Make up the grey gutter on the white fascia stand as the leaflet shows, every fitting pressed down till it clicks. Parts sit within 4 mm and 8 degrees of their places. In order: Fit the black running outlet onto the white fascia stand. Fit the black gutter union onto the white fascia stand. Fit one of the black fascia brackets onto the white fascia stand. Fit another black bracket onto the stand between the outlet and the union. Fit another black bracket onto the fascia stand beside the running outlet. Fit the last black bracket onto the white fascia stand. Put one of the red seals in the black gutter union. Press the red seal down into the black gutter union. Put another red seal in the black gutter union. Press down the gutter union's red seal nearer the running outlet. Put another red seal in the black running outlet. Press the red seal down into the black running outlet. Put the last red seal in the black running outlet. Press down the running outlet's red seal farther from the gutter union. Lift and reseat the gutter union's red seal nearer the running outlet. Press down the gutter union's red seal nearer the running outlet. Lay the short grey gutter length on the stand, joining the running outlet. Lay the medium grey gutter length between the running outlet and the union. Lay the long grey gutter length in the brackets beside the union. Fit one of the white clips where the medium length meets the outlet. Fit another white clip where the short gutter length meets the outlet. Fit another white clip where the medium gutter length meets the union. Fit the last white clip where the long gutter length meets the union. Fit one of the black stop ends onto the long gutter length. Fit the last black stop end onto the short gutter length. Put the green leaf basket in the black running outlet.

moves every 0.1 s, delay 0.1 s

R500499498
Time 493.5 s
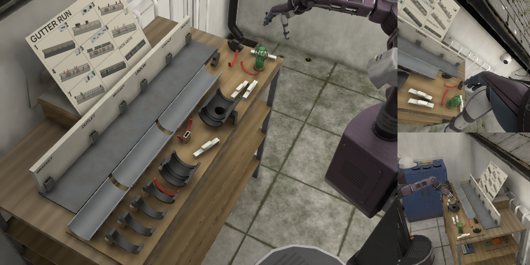C549 R567707545500600500438500578081t513490603i518589604m503590605r489590602l476588586e646671509

R499500498
R497500496498500502500
R495502492495500504500
R492503487492500506500
R489504481488500509500e503501500
R486503476485501511500e503502500
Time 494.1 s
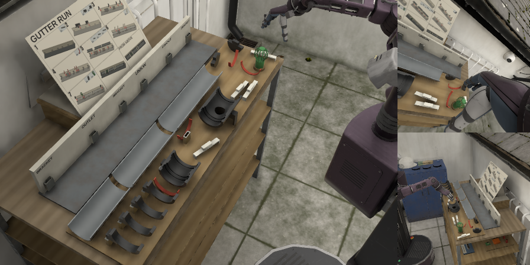C549 R564708542494600493437502578081t513490603i518589604m503590605r489590602l476588586e647672509

R484502472481502513500e503505501
R482500469477502515500e505506501
R481496467473503517500e506507501
R480491465470505518500e504509502
R480485464466508519500e505510502
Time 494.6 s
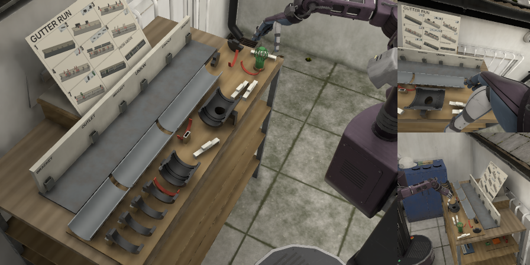C549 R554707524466582453438518577081t513490603i518589604m503590605r489590602l476588586e649675510

R481479467461510519500e507509501
R483474472457511519500e507509501
R485468479454513519500e507510501
R487464488452515517500e506510501
R490463498449517515500e508509500
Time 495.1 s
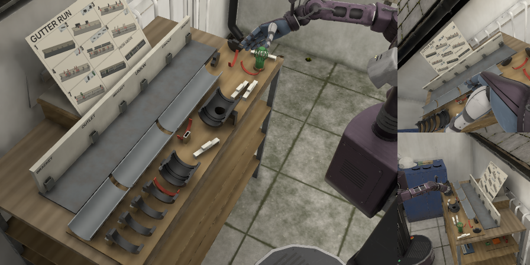C549 R544694510437522426441548565081t513490603i518589604m503590605r489590602l476588586e651679510

R493463508446518514500e507508500
R496466517445518512500e505506500
R498472524444519510500e504505500
R501480530443519508500e506502499
R503490532442519506500
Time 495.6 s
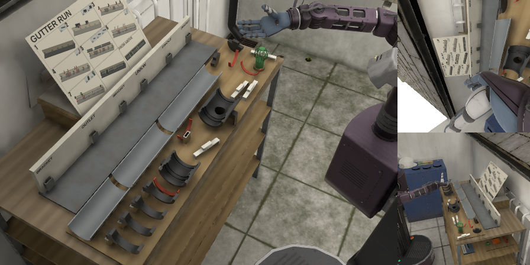C549 R540673518421446470440578518081t513490603i518589604m503590605r489590602l476588586e654682510

R505501531442519503500
R507512527443518501500
R509522522443517498500e504500499
R510531513444516496500e503499499
R512539503446515493500e503499499
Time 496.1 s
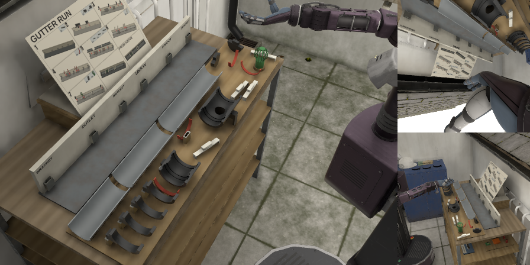C549 R544676537429458556432562461081t513490603i518589604m503590605r489590602l476588586e656682510

R514541492449514491500
R515542482450513489500
R516540474453512487500
R518536467456510485500
R520530462460508484500
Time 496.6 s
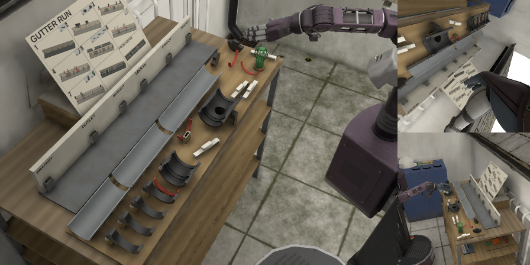C549 R552701532448539576425523438081t513490603i518589604m503590605r489590602l476588586e657681509

R521525459463507484500
R521519458466506484500
R521514459469504484500
R520509461473503485500
R519505465477502486500
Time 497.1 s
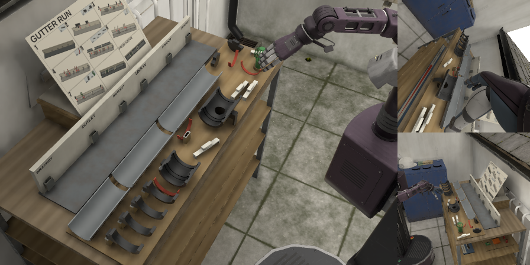C549 R566716508478592533421503439081t513490603i518589604m503590605r489590602l476588586e658681509

R517502469481501488500
R514500475484500490500
R511499480488500492500
R508498485491500494500
R505498490494500496500
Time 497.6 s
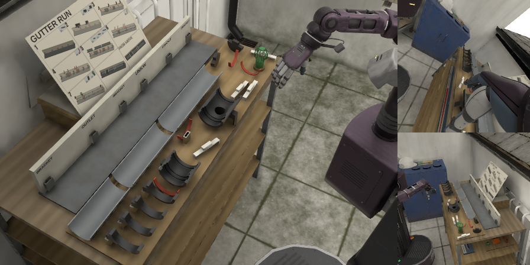C549 R574717494496600505420500440081t513490603i518589604m503590605r489590602l476588586e658681509

hold
hold
hold
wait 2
R499500498
hold
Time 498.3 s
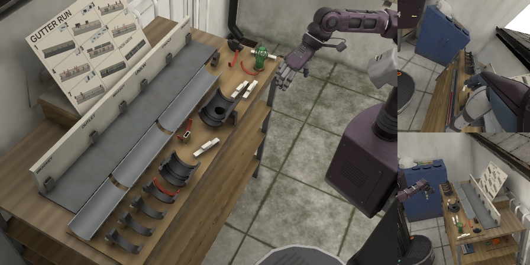C549 R576717492500600500420500440081t513490603i518589604m503590605r489590602l476588586e658681509

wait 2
Rt500499500i500502500
Rt500493497i500508496m500505498r500502499
Rt498486492i500515491m500512493r500508496l500504497
Rt499483489i500517489m500517489r500515490l499508494
Rt498486489i500516488m500516488r500516489l498514487
Rr500510492
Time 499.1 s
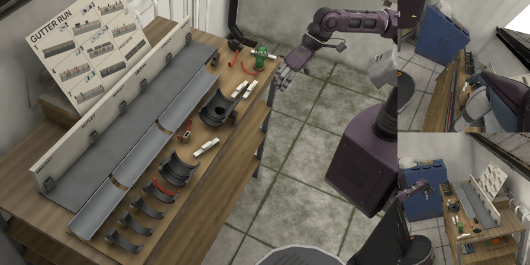C549 R576717492500600500420500440081t511477597i518600599m503600599r489598598l477590584e658681509

Ri500505494r500508494l498511488
Rt500499498
Rt502499499
B502498504
B506493514
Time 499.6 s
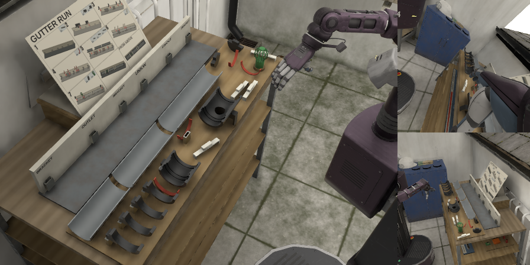C549 R576717492500600500420500440081t511469589i518610590m503611591r489611588l475603572e658681509

R499500500 B513487527
B519480540
B525475552
B529471561
B533468568
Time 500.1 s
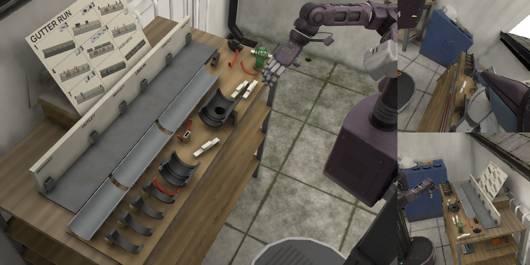C549 R567716497499600500427500431081t512469589i518610590m503611591r489611588l474604572e646681524

B535466571
B536465574
B536466573
B534467570
B531470564
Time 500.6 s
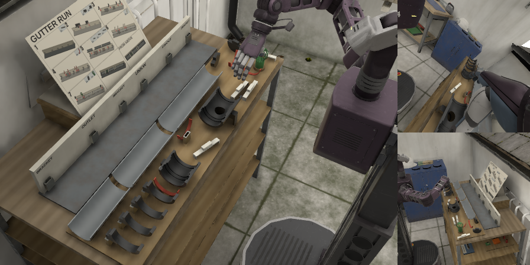C549 R539717508500600500451499413081t512469589i518610590m503611591r489611588l474604571e603681559

B526475555
B521479545
B515484533
B509490519
hold
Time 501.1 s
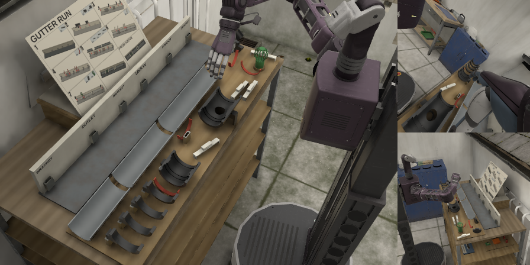C549 R522717509500600500466500406081t512469589i518610590m503611591r489611588l474604571e582681569

hold
hold
hold
hold
hold
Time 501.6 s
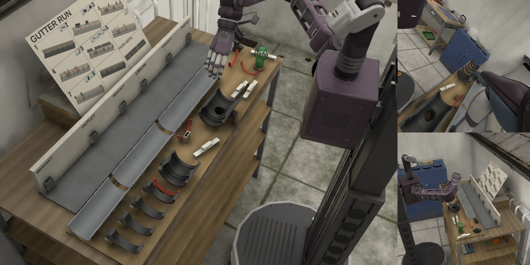C549 R522716509500600500467500406081t512469589i518610590m503611591r489611588l474604571e580681570

hold
hold
R501503498500493500500t500504504i500494505m500495504r500494504l502495505
R500508499500485500500
R500513499500477500500i500494504m500495504r500494504l502495505
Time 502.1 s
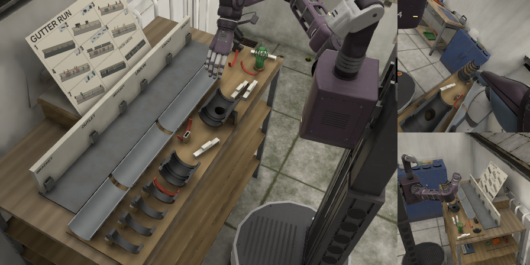C549 R522717509500600500471500404081t512469590i518609591m503610592r489610589l475603572e580682570

R500517499500471500500t500503502i500495503m500495504r500496504
R500520498500467500500m500496503r500497503l500501499e477505491
R500522498501466500500t500503502e477496489
R501523498501465500500t500503502e475492486
R501525498500465500500i500499501m500498501r500499500e475489484
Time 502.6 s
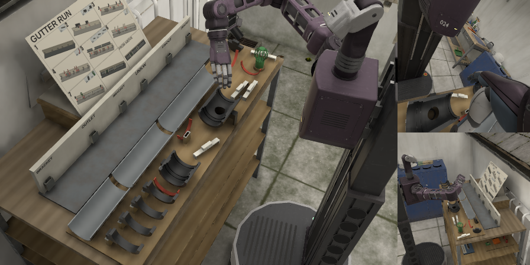C549 R522727509500600500524500403081t512474594i518601596m503602598r489603595l477597579e569685566

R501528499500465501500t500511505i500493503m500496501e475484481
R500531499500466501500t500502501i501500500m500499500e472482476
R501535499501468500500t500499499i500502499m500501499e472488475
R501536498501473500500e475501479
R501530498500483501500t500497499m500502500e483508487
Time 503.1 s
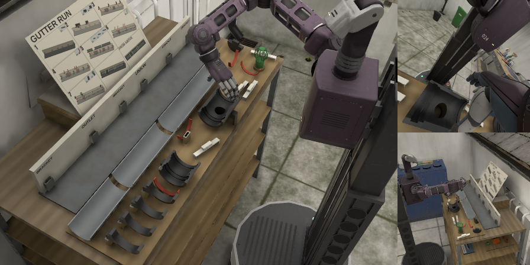C549 R522745509501600500580500440081t513479597i518600597m503601598r489602595l477598578e552679552

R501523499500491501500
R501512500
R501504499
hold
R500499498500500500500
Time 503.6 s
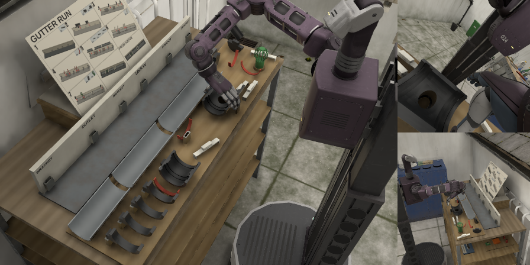C549 R522753509500600500587500450081t512477596i518601597m503602598r489602595l476598578e549681551

hold
R501499501
R503500510
R505501521e510498509
R507505529500499501500e512496510
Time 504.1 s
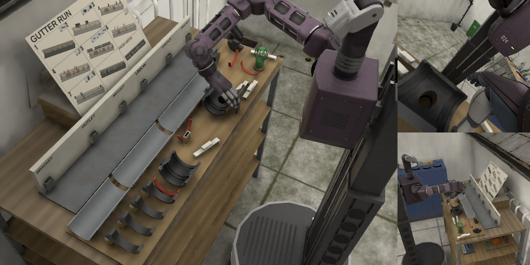C549 R523753512500600500587500450081t512477596i518601597m503602598r489602595l476598578e551681553

R507509530e511497509
R504514519e505503505
R501516506e499508501
R500511499e497506499
hold
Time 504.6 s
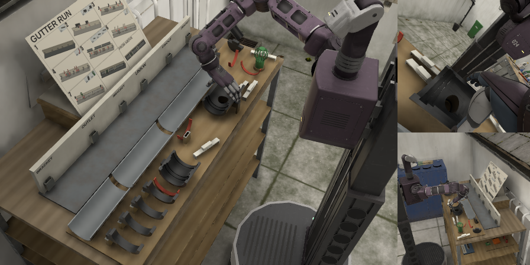C549 R525759523499600499587500451081t512477596i518601597m503602598r489602595l476598578e554682555

R501500499
hold
hold
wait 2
R501499498
hold
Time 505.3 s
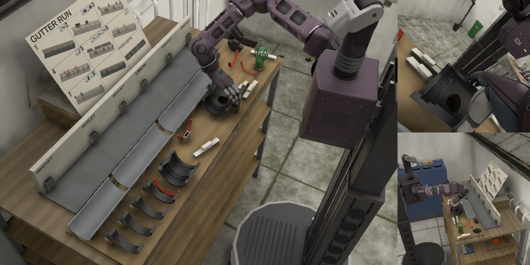C549 R525760522499600500587501451081t512477596i518601597m503602598r489602595l476598578e554683555

hold
hold
Rt500507505i500490507m500487507r500489507l500489508
R501500499t500512507i500489507
Rt500512506i500489506m500488506r500489506
R500501499t500507503i500496501m500498501r500498501
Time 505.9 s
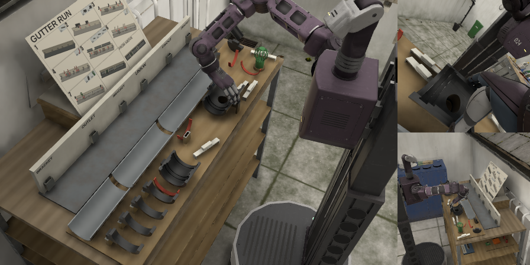C549 R525760522499600500587501451081t512481600i518596601m503592604r489593600l477586587e554683555

Rt500516505i500492503m500500499l499501500
Rt500524507i500489504m500499499r500499500
Rt500529507i500485505m500495500r500497501
R501499499t500526506m500493501
R500491499i500483506
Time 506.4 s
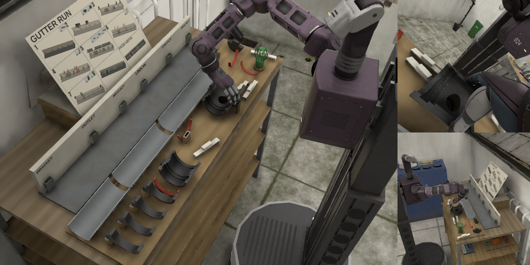C549 R525760522499600500587501451081t513484601i518597601m503593603r489594600l476586587e554683555

R500482499
R501475499e504480498
R501471499e502472493
R501471498e501470490
R500474498500502500500e502473490
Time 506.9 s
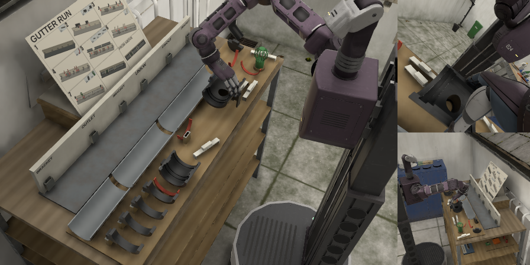C549 R525748522499600500587501451081t513484601i518596601m503592603r489594600l476586587e555671553

R494482498500510499500t499524506
R487489497500520499500e504503505
R482495496501529500500e507518514
R478497496501535500500e509522516
R477497495500537499500e509520514
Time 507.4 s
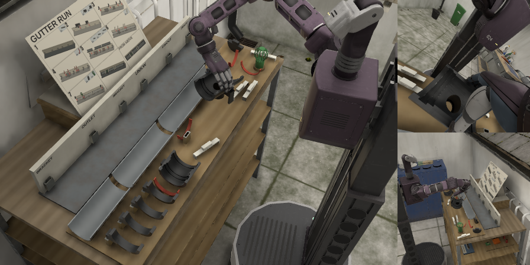C549 R517742521500600501560500420081t512483601i518596601m503592604r489594600l476586587e558674556

R477497494500539499500e509518513
R476498494501539500500e512517513
R476498495501539500500e511515511
R476499495500539500500e510512509
R476499495499539500500e508505506
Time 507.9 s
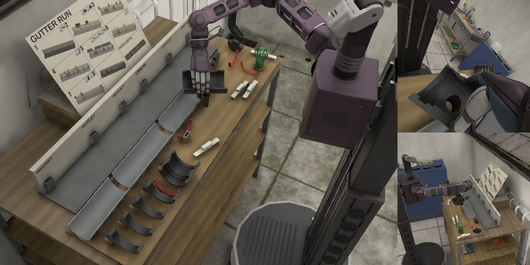C549 R506742519502600501500501400081t512483601i518596601m503592604r489594600l476586587e562681561

R476498495499539500500
R477498494500539500500
R477499494500539500500
R476499494500539500500e495486493
R477499495500538500500e492487491
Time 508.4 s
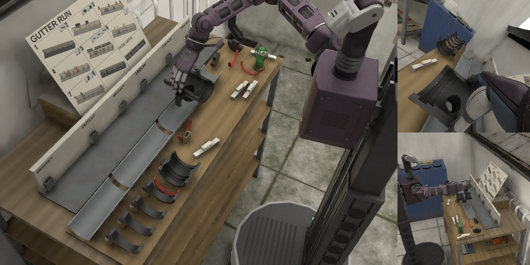C549 R491742517504600497428501430081t512483601i518596601m503592604r489594600l476586587e563677560

R477499495499537500500e489485488
R478499494499536501500e486484484
R479499494500535501500e484494485
R478499494500536501500e483508489
R477499495500538501500e478510485
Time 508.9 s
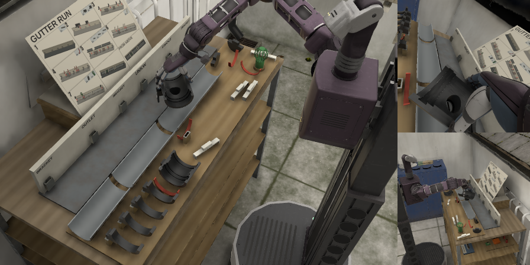C549 R480742515502600494401501483081t512483601i518596601m503592604r489594600l476586587e557672554

R477499495500538501500i498484505m501494501r501496501
R478499494500535501500
R483499494500528501500
R488499496501520501500
R494498498501511501500
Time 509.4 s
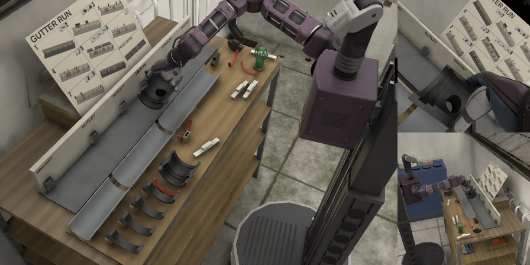C549 R469742513497600494411500545081t512483600i517595601m503592604r490593600l476586587e544675543

hold
R501499499500501500500i499485505r500498501
hold
hold
B501505500
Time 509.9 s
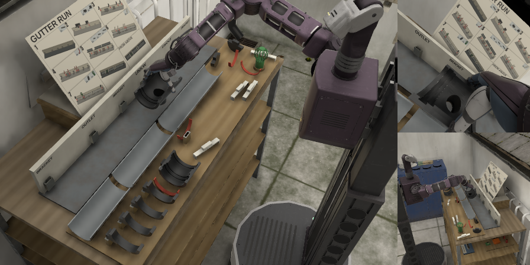C549 R468742513496600494413500549081t512483601i517596601m503592604r490594600l476586587e543675542

B503517500
Rt500524506r500496501 B506531500
R498499494 B509544500
B512553500
B512557500
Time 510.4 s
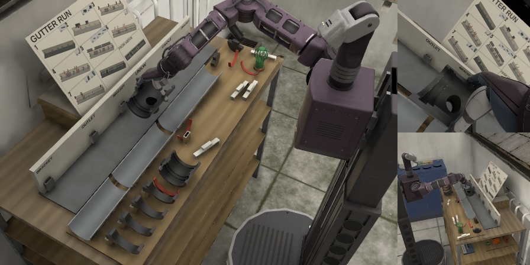C549 R459742496496600494413500549081t512483601i517596601m503592604r490593600l476586587e534675525

B512556500
B511551500
B509542500
B505529500
B502513500
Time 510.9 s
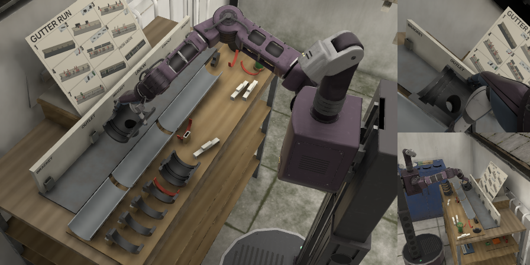C549 R446742473497600494413500549081t512483601i517596601m503592604r490593600l476586587e522675503

hold
hold
hold
hold
Rt498523506i500485505m501493501r500497501
